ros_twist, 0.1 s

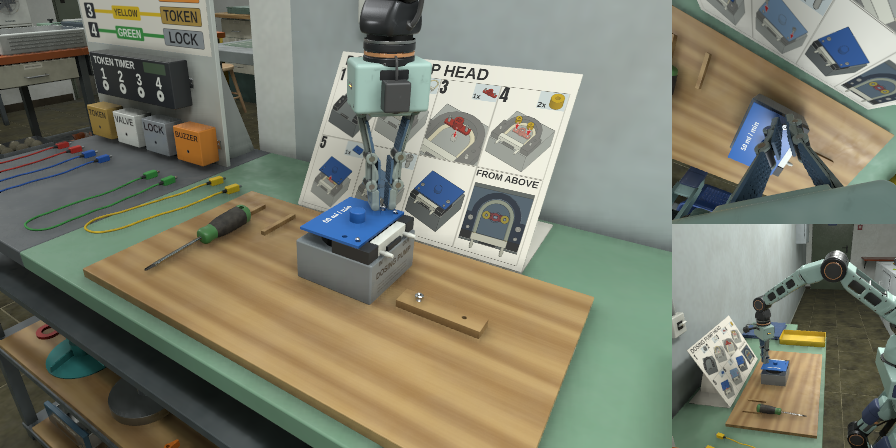R 617 -68 918, 1 0 -100, 69 -72 0, 9. Base. Camera 65 -375 1191, 73 51 -45, 57 -82 0

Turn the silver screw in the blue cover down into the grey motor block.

twist: {linear: {x: -0.003, y: 0.014, z: 0.010}, angular: {x: 0.02, y: -0.01, z: 1.36}}
gripper: {position: 0.024}
cmd_vel: {linear: {x: 0.000, y: 0.000}, angular: {z: 0.00}}
